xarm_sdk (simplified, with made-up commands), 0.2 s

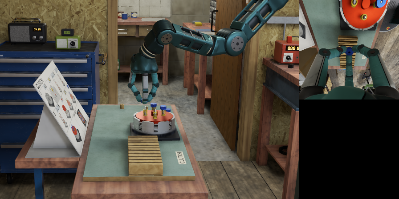R 594 196 185, -1 0 -100, -92 40 1, 18, tips 0 -16 152, 15 9 152, -15 9 152. Base. Camera 555 1655 597, 1 -96 -27, -100 -2 2
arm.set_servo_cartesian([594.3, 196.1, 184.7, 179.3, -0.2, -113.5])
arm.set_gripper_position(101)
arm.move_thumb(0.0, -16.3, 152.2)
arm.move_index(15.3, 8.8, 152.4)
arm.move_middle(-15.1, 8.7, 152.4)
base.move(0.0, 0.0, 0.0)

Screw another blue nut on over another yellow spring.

arm.set_servo_cartesian([572.9, 144.3, 165.8, 179.6, -0.5, -126.9])
arm.set_gripper_position(15)
arm.move_thumb(0.0, -5.2, 147.0)
arm.move_index(1.1, 0.3, 145.0)
arm.move_middle(-0.9, 0.2, 145.1)
